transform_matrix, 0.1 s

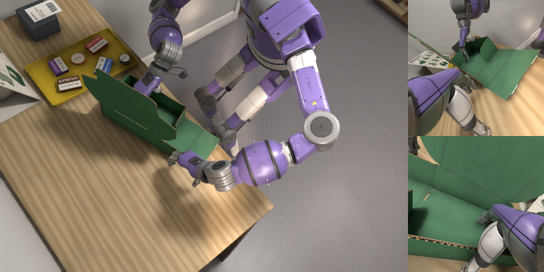R 449 38 19, -3 0 -100, 97 23 -3, 96, tips 16 -8 122, 21 104 125, 4 107 125, -12 107 122. L 446 345 43, 17 -7 -98, -21 97 -11, 83, tips 16 2 124, 21 -96 125, 4 -96 125, -13 -96 121. Base. Camera 758 765 1201, -32 -39 -87, -88 45 13
right matrix: -0.232 0.972 -0.032 0.449 0.973 0.232 -0.001 0.038 0.006 -0.031 -1.000 0.019; gripper: 0.096; thumb: 0.016 -0.008 0.122; index: 0.021 0.104 0.125; middle: 0.004 0.107 0.125; ring: -0.012 0.107 0.122
left matrix: -0.963 -0.205 0.172 0.446 -0.220 0.973 -0.070 0.345 -0.153 -0.105 -0.983 0.043; gripper: 0.083; thumb: 0.016 0.002 0.124; index: 0.021 -0.096 0.125; middle: 0.004 -0.096 0.125; ring: -0.013 -0.096 0.121
base: 0.000 0.000 0.000

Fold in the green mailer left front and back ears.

right matrix: -0.230 0.971 -0.069 0.447 0.973 0.230 -0.012 0.037 0.004 -0.070 -0.998 0.010; gripper: 0.084; index: 0.021 0.106 0.124; middle: 0.005 0.094 0.127
left matrix: -0.959 -0.232 0.162 0.447 -0.245 0.967 -0.069 0.345 -0.140 -0.106 -0.984 0.043; gripper: 0.084; thumb: 0.015 0.003 0.124; index: 0.021 -0.097 0.125; middle: 0.004 -0.097 0.125; ring: -0.013 -0.097 0.121
